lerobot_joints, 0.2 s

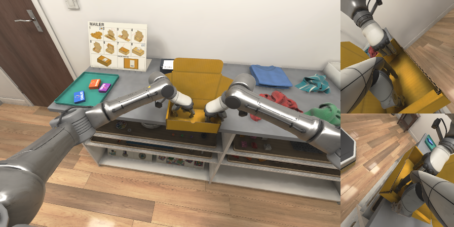R joints 54 43 -57 103 68 -72 -30, 646 -130 33, 19 -28 -94, 3 96 -29, 7, tips 16 34 133, 24 68 134, 7 47 74, -11 44 66. L joints 52 31 -50 91 73 -63 -34, 674 25 19, 14 -1 -99, -5 100 -2, 34, tips 13 -16 133, 16 -86 135, 7 -47 80, -11 -44 71. Torso joints 671. Base. Head 9 46. Camera 135 12 590, 69 10 -72, 15 -99 0
{"right_j1.pos": 54.3, "right_j2.pos": 43.0, "right_j3.pos": -56.8, "right_j4.pos": 103.2, "right_j5.pos": 68.3, "right_j6.pos": -71.9, "right_j7.pos": -29.6, "right_grip.pos": 7, "right_thumb_x.pos": 16.0, "right_thumb_y.pos": 34.0, "right_thumb_z.pos": 132.5, "right_index_x.pos": 23.9, "right_index_y.pos": 67.5, "right_index_z.pos": 133.6, "right_middle_x.pos": 6.9, "right_middle_y.pos": 47.2, "right_middle_z.pos": 74.3, "right_ring_x.pos": -10.8, "right_ring_y.pos": 43.7, "right_ring_z.pos": 66.0, "left_j1.pos": 52.2, "left_j2.pos": 31.2, "left_j3.pos": -50.1, "left_j4.pos": 90.5, "left_j5.pos": 73.4, "left_j6.pos": -62.7, "left_j7.pos": -34.4, "left_grip.pos": 33, "left_thumb_x.pos": 13.0, "left_thumb_y.pos": -16.4, "left_thumb_z.pos": 133.2, "left_index_x.pos": 16.2, "left_index_y.pos": -86.3, "left_index_z.pos": 135.5, "left_middle_x.pos": 6.9, "left_middle_y.pos": -46.9, "left_middle_z.pos": 80.0, "left_ring_x.pos": -11.0, "left_ring_y.pos": -43.7, "left_ring_z.pos": 71.0, "t1.pos": 670.5, "forward.pos": 0.0, "left.pos": 0.0, "turn_left.pos": 0.0, "pan.pos": 8.5, "tilt.pos": 45.8}

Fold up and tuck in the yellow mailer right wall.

{"right_j1.pos": 54.2, "right_j2.pos": 43.1, "right_j3.pos": -56.9, "right_j4.pos": 102.9, "right_j5.pos": 68.5, "right_j6.pos": -71.8, "right_j7.pos": -30.0, "right_grip.pos": 0, "right_thumb_x.pos": 19.0, "right_thumb_y.pos": 65.3, "right_thumb_z.pos": 119.4, "right_index_x.pos": 20.9, "right_index_y.pos": 42.1, "right_index_z.pos": 122.6, "right_middle_x.pos": 6.9, "right_middle_y.pos": 47.2, "right_middle_z.pos": 71.4, "right_ring_x.pos": -10.9, "right_ring_y.pos": 44.8, "right_ring_z.pos": 63.2, "left_j1.pos": 52.1, "left_j2.pos": 31.1, "left_j3.pos": -50.1, "left_j4.pos": 90.3, "left_j5.pos": 73.4, "left_j6.pos": -62.6, "left_j7.pos": -34.5, "left_grip.pos": 32, "left_thumb_x.pos": 13.0, "left_thumb_y.pos": -17.3, "left_thumb_z.pos": 134.1, "left_index_x.pos": 16.4, "left_index_y.pos": -86.4, "left_index_z.pos": 135.6, "left_middle_x.pos": 6.9, "left_middle_y.pos": -46.9, "left_middle_z.pos": 79.3, "left_ring_x.pos": -11.0, "left_ring_y.pos": -43.7, "left_ring_z.pos": 70.7, "t1.pos": 670.1, "forward.pos": 0.0, "left.pos": 0.0, "turn_left.pos": 0.0, "pan.pos": 8.5, "tilt.pos": 45.8}
